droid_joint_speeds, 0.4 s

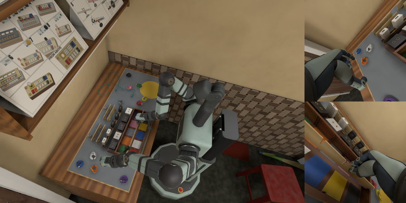R joints 137 -8 49 134 59 19 51, 409 -62 70, 8 -2 -100, 98 -16 8, 0, tips 13 35 105, 21 43 106, 5 45 105, -8 36 46. L joints 160 32 6 119 22 -1 -24, 501 291 159, 0 -1 -100, -100 0 0, 42, tips 13 -2 99, 13 -77 100, 5 -37 62, -8 -34 55. Torso joints 639. Base. Camera 292 559 1224, 4 -59 -81, -97 -21 10

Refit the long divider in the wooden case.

[-0.11, -0.06, -0.08, -0.01, -0.01, 0.13, 0.06, 1.00, 0.000, 0.000, 0.000, 0.000, 0.000, 0.000, 0.000, 0.000, 0.000, 0.000, 0.000, 0.000, 0.00, 0.00, 0.00, 0.00, 0.00, 0.00, 0.00, 0.49, 0.000, 0.000, 0.000, 0.000, 0.000, 0.000, 0.000, 0.000, 0.000, 0.000, 0.000, 0.000, 0.000, 0.000, 0.000, 0.000]
